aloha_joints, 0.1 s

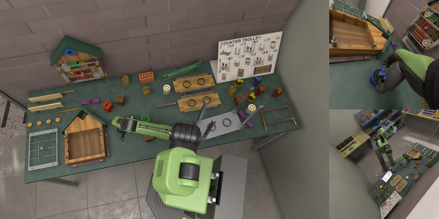R joints -3 16 113 -76 27, 459 -266 74, 0 -1 -100, 93 -36 0, 69, tips 15 4 124, 24 89 126, 7 89 126, -10 40 66. Torso joints 747. Base. Camera 92 81 1381, 9 -37 -92, -97 -22 -1
[-0.058, 0.285, 1.980, -1.330, 0.472, 0.72, 0.015, 0.004, 0.124, 0.024, 0.089, 0.126, 0.007, 0.089, 0.126, -0.010, 0.040, 0.066, 0.747, 0.000, 0.000, 0.000]

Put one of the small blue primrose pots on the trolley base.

[-0.069, 0.276, 1.924, -1.262, 0.468, 0.73, 0.015, 0.004, 0.124, 0.024, 0.089, 0.126, 0.007, 0.089, 0.126, -0.010, 0.040, 0.066, 0.747, 0.000, 0.000, 0.000]
